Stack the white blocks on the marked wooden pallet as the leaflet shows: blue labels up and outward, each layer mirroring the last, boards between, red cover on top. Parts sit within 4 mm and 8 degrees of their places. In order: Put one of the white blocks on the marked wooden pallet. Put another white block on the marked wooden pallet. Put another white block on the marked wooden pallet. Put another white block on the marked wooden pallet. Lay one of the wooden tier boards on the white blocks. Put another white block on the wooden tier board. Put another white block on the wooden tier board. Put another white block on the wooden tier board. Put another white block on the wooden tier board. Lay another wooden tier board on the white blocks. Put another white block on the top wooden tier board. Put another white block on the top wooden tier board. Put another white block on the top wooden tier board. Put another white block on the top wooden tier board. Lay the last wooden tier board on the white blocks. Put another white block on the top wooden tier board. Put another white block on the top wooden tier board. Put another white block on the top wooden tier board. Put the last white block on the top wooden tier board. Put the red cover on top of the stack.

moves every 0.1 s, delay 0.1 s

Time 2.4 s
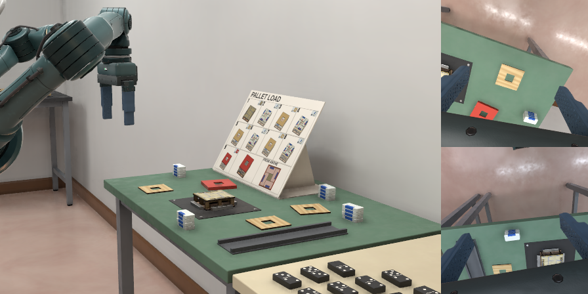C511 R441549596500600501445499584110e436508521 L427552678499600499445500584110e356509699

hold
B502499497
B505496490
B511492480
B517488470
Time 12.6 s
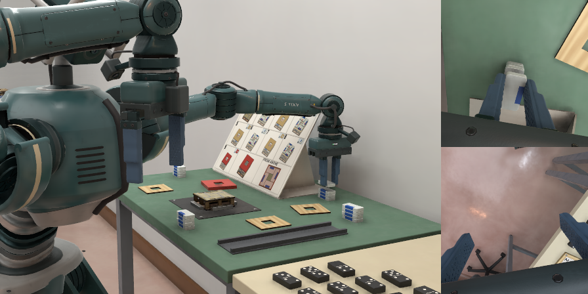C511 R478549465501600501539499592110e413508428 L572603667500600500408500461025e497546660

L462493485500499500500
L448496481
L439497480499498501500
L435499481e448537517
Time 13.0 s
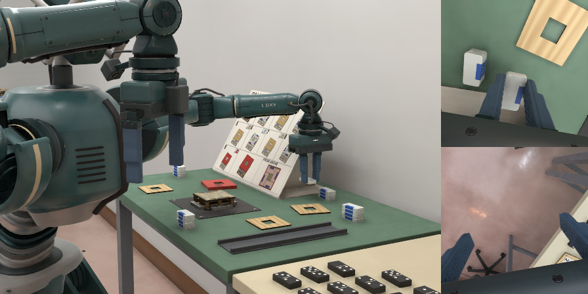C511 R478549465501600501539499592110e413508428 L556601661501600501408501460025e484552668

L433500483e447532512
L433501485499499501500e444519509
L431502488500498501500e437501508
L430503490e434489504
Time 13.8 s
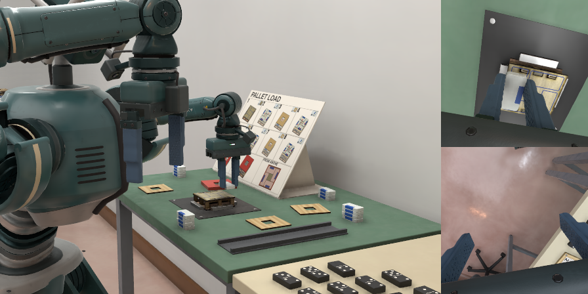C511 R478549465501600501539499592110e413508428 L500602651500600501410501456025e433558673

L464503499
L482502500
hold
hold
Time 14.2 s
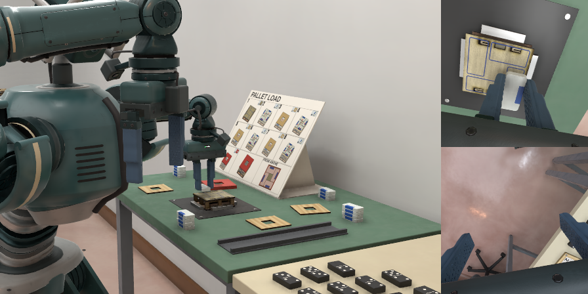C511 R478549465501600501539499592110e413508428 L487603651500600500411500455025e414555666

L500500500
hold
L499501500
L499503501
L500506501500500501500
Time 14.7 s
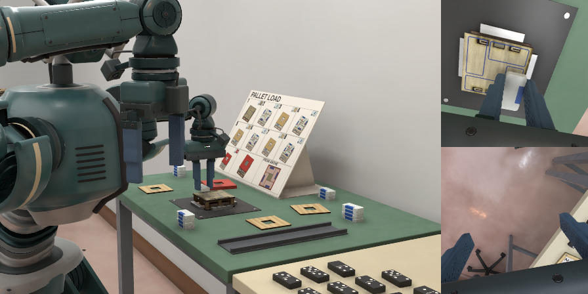C511 R478549465501600501539499592110e413508428 L487603651500600500411500455025e414555666

L501508500
L501508499
L501506499
L501504500
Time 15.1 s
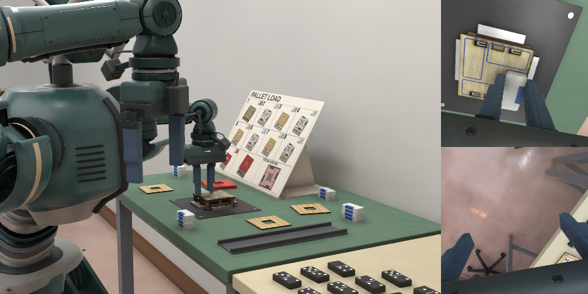C511 R478549465501600501539499592110e413508428 L487606651499600500411499455025e414555666

L501502500
hold
hold
L500501500500500500515
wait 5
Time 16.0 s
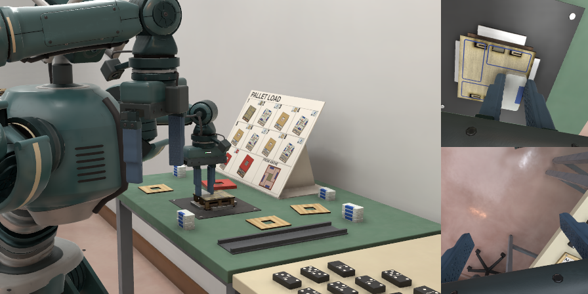C511 R478549465501600501539499592110e413508428 L487607650499600500411499455025e415555666

L500500500
hold
L500497500
L500492500
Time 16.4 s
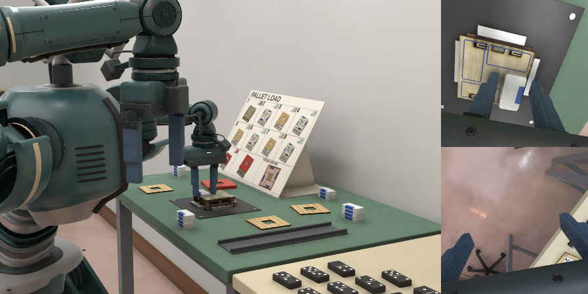C511 R478549465501600501539499592110e413508428 L487607650499600500411499455040e415555666

L503488500
L508486500e512502505
L521489500e525500512
L540494500499501500500e545497517
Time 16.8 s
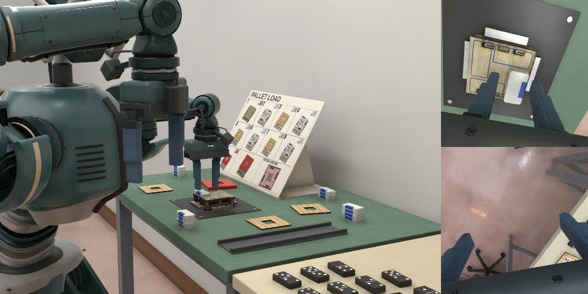C511 R478549465501600501539499592110e413508428 L491601651499600500411499455040e420554669

L557497501e560496520
L566498503500502500500e569493515
L566501505e566497509
L569499508501502499500e565495502
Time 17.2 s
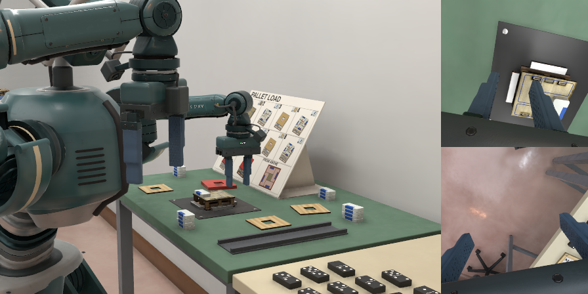C511 R478549465501600501539499592110e413509428 L513600652498600499410498457040e439553675

L568502511e562497497
L568502513500501499500
L567504516500501499500
L566505519501502499500
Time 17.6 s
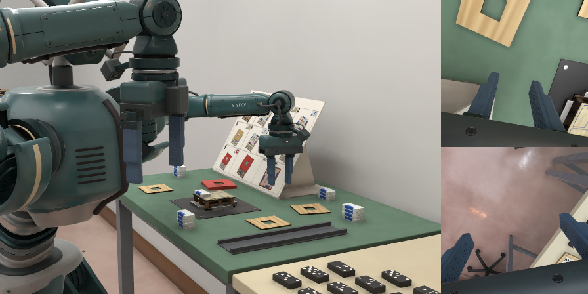C511 R478549465501600501539499592110e413508428 L541601657498600499409498458040e466551674

L564506521
L559506522501501499500
L548506520501501499500
L533504515
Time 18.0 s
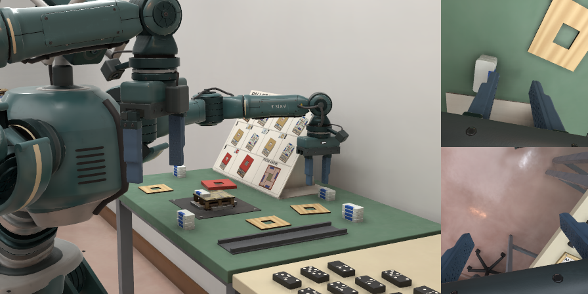C511 R478549465501600501539499592110e413508428 L569604666498600499408498460040e495551662

L518502509501501499500
hold
hold
hold
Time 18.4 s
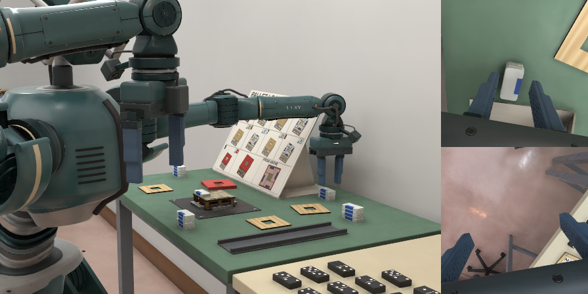C511 R478549465501600501539499592110e413508428 L573604668499600499408499461040e499551659

L500501501
L500503501
L500510501500499500500
L500514501500498500500
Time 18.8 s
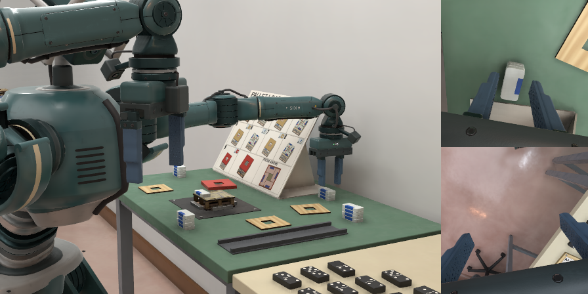C511 R478549465501600501539499592110e413508428 L573605668499600499408499461040e499551659

L500514501
L500509501
hold
hold
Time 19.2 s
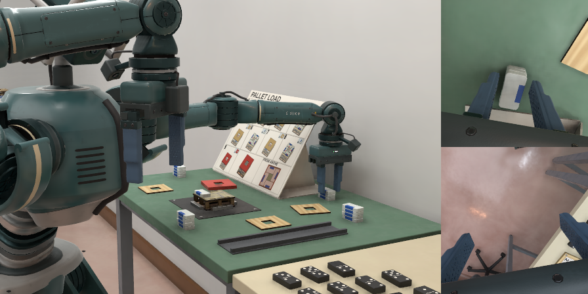C511 R478549465501600501539499592110e413508428 L573610669499600500409499459040e499552659

hold
L500500500500500500476
hold
hold
hold
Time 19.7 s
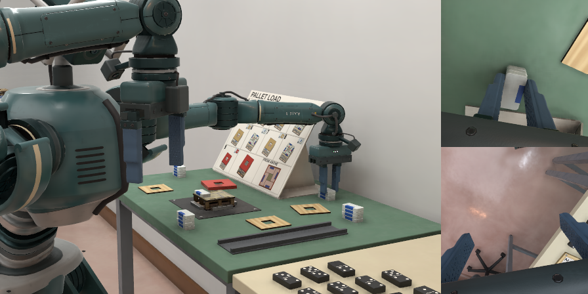C511 R478549465501600501539499592110e413508428 L573610669499600500409499459026e499552659

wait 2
L500498500
L500492500
L498487499500501500500
L493486498500505500500
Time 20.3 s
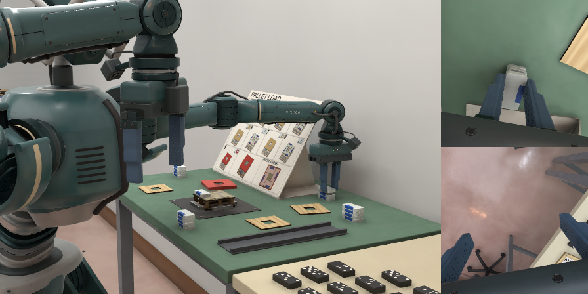C511 R478549465501600501539499592110e413508428 L573608668499600499409499459025e499552659

L483488495500511500500
L466490490500520500500
L450492487500528500500
L440494486499532500500
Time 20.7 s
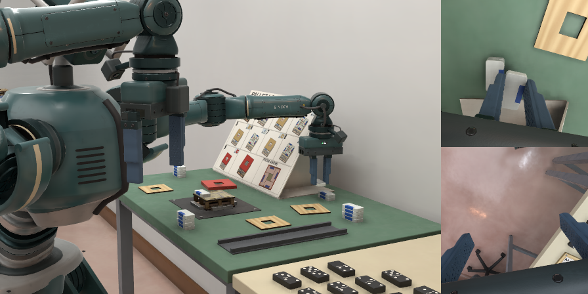C511 R478549465501600501539499592110e413508428 L560603665500600501401500485025e485551668

Re501500500 L437495487499532501500e443502522
L436496489500532501500e443504517
L435498491499533501500e442505512
L435499495499532501500e441504507
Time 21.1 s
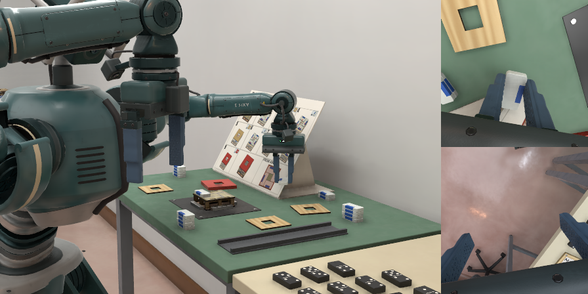C511 R478549465501600501539499592110e413508428 L534601660500600500405500531025e461552675

L435499497499532501500e439505502
L435500500500533501500e436503497
L436501502500532501500e437503491
L438502504500532501500e438505485
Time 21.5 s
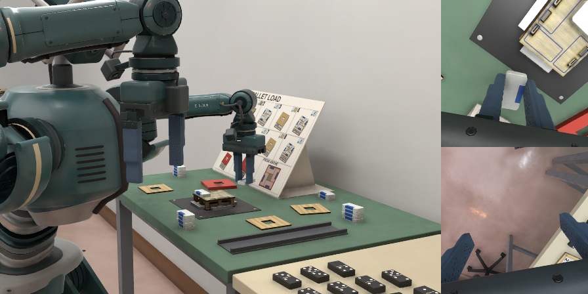C511 R478550465501600501539499592110e413508428 L510601659500600500425500566025e441553675

L448502505500528501500e446506483
L466502504500520501500
L482501502500512501500
L493500501
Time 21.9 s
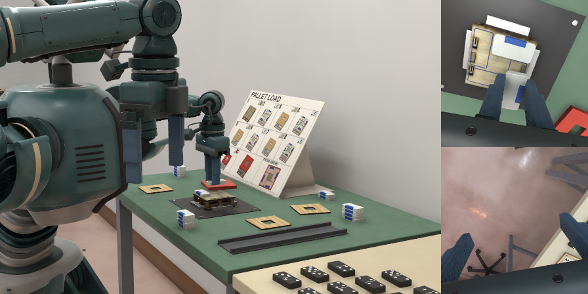C511 R478549465501600501539499592110e413508428 L492601660500600500453500588025e419555669

hold
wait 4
L500500501
hold
hold
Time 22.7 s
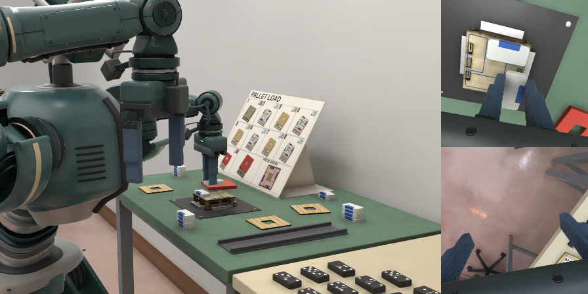C511 R478549465501600501539499592110e413508428 L491601660499600500455500589025e417555668

hold
L501506500
L501511500
L501512499
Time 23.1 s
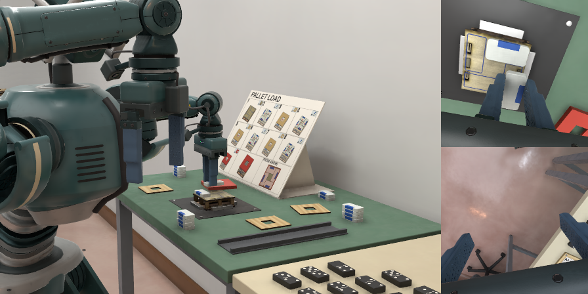C511 R478549465501600501539499592110e413508428 L491603660499600500455500589025e417555668

L500510498
L499507498
L499505499
hold
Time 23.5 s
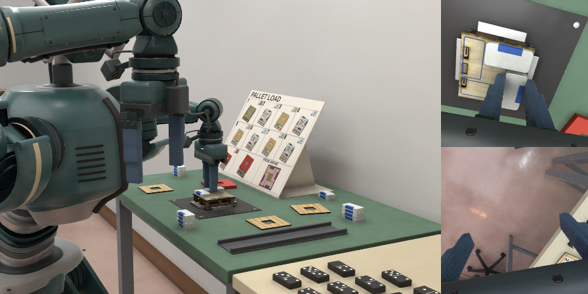C511 R478549465501600501539499592110e413508428 L491607660499600500455500589025e417555668

hold
L500501500499500500515
hold
L500500500500500500500
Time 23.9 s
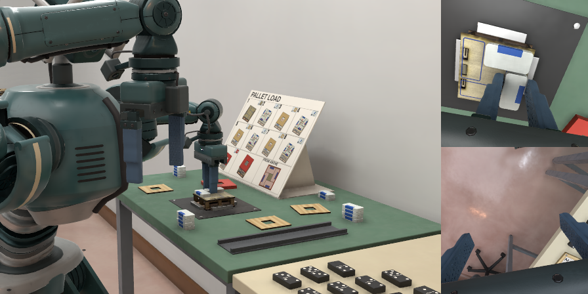C511 R478549465501600501539499592110e413508428 L491607660499600499455500589034e417555668

hold
hold
L500494500
L501489500
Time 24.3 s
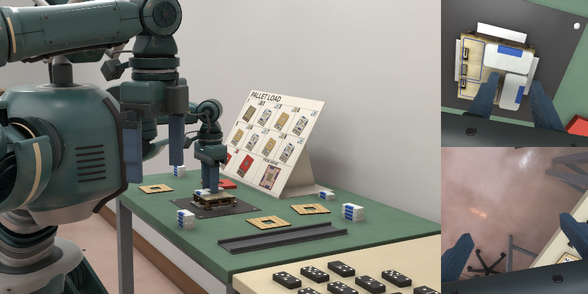C511 R478549465501600501539499592110e413508428 L491607660499600500455500589040e417555668

L506487499500496500500e507500504
L514488498500491500500e517502507
L531492496500482500500
L548496496500474500500
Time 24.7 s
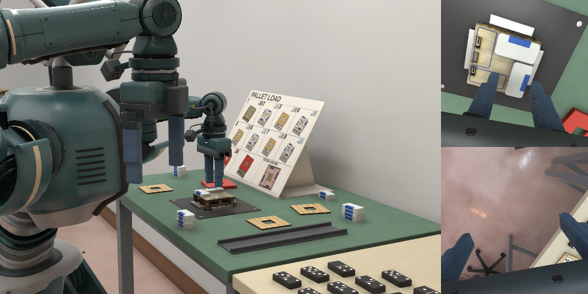C511 R478549465501600501539499592110e413509428 L495601659499600500447500585040e420555669

L559501496500470500500e563496515
L563501497500468500500e566498510
L564501500500468500500e563497505
L565502503500467499500
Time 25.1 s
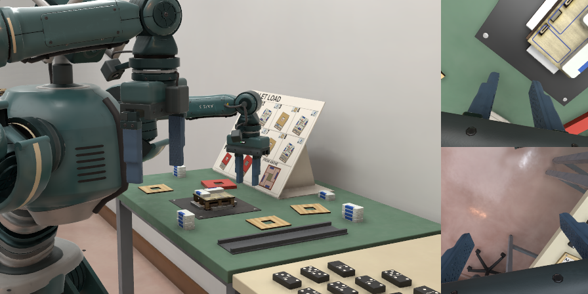C511 R478549465501600501539499592110e413508428 L523602659498600499413499549040e451553676

L564503505500468499500
L564504508500468499500
L564505511501468499500
L563506513501468500500
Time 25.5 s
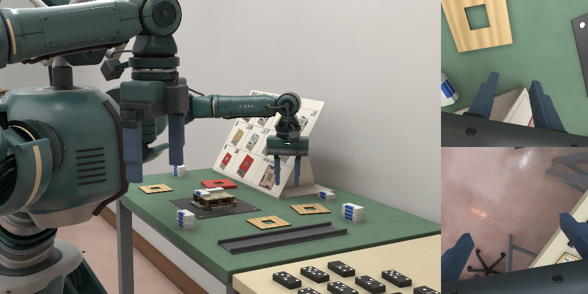C511 R478549465501600501539499592110e413509428 L546603661499600499401499510040e470551673

L560507515501468499500
L554507515501470499500e551499472
L538505512501478499500e537498477
L522503508500486499500e522499485
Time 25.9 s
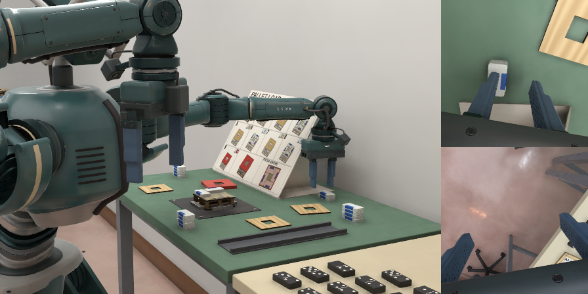C511 R478549465501600501539499592110e413508428 L570606667498600499406498467040e493551663

L509501505e508500495
L503500503501498499500e502500499
Le499500500
hold
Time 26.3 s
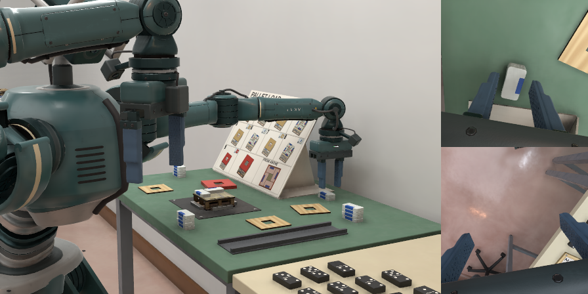C511 R478549465501600501539499592110e413508428 L573606668499600500409499459040e499551659

L499501500
L499507500500501500500
L499513500500502500500
L500514500
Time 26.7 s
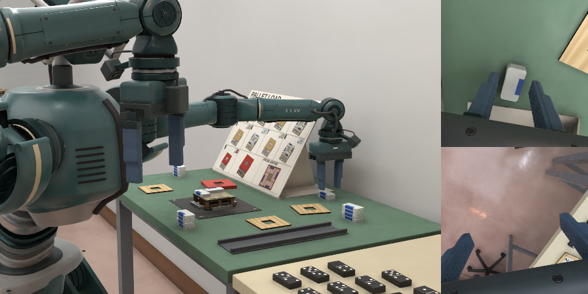C511 R478549465501600501539499592110e413508428 L573609668499600500408499460040e499552659

L500511500500501500500
L500506500
hold
hold
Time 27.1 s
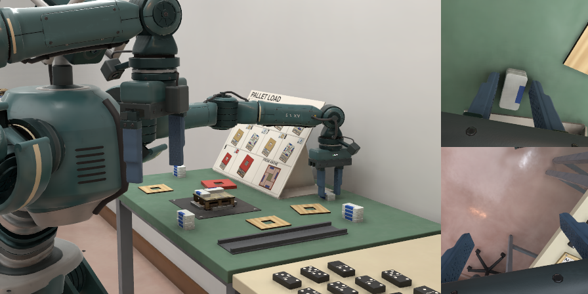C511 R478549465501600501539499592110e413508428 L573612668499600500408499461040e499552659

hold
L500500500500500500476
hold
hold
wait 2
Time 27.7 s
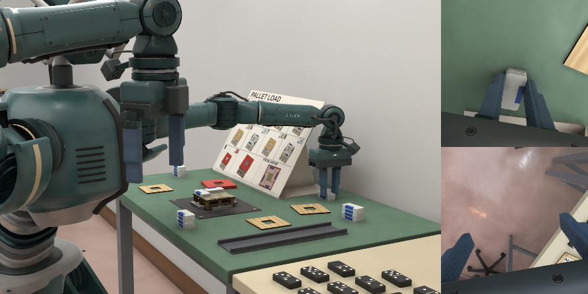C511 R478549465501600501539499592110e413508428 L573612668499600500408499461025e499552659

hold
L500497500
L500491500
L497486500500498500500
L492484498500494500500
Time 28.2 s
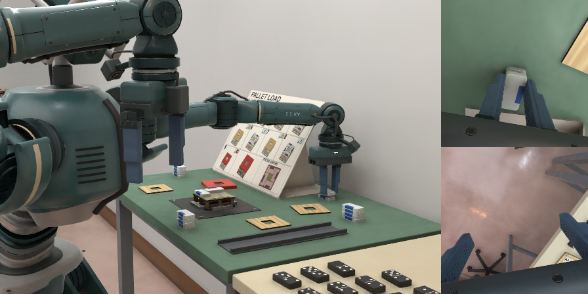C511 R478549465501600501539499592110e413508428 L573610668499600500408499461025e499552659

L480484495500486500500
L465484490499476500500
L451484488499469500500
L443485485499466501500
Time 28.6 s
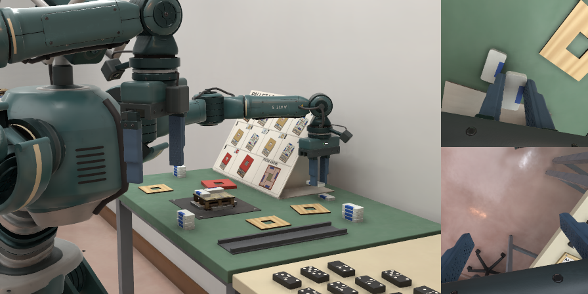C511 R478549465501600501539499592110e413508428 L563603665500600500421500439025e490551665

Re499500500 L440488484499465501500e447504520
L439491484499464501500e448506516
L439494483499464501500e446507512
L438497484500465501500e449506507
